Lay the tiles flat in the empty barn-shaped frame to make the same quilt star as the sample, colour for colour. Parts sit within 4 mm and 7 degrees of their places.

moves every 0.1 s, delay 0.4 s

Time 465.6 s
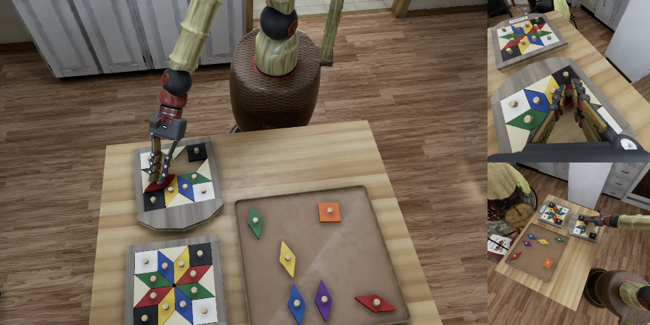C557 R437738394477570433405500532013e500616498

R501501500
R501499500500500500500
hold
hold
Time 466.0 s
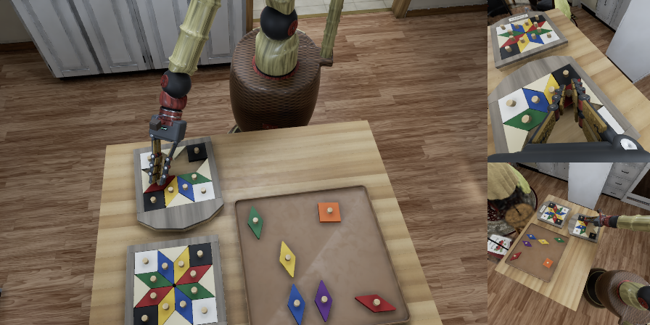C557 R437740394477570432405500532013e500617497

R501499500500500500512
hold
hold
hold
hold
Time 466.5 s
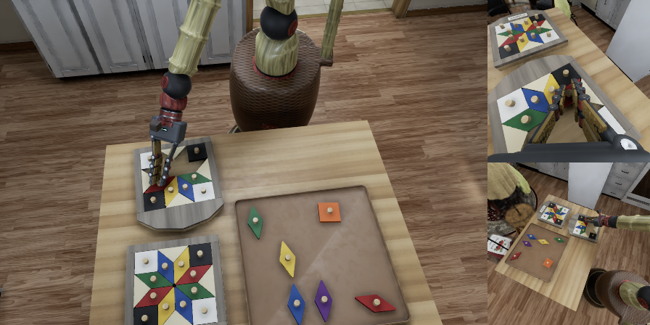C557 R437741394477570433405500532013e499617497

hold
hold
hold
R502492501
